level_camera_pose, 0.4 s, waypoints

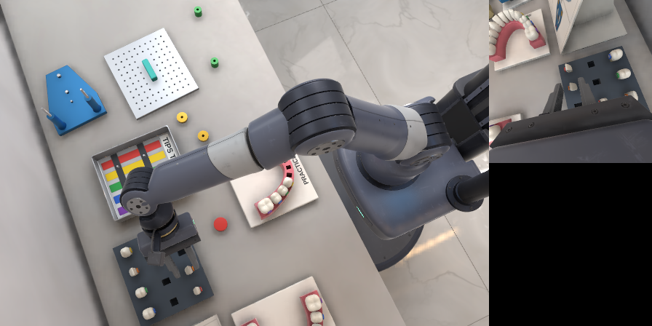R -123 927 37, 25 79 -55, -91 0 -41, 32. Base. Camera 1868, 0 96 27, 100 0 0
R469732259525579445409500459032 B500500500

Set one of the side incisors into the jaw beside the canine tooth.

R470741260525579445409500459032
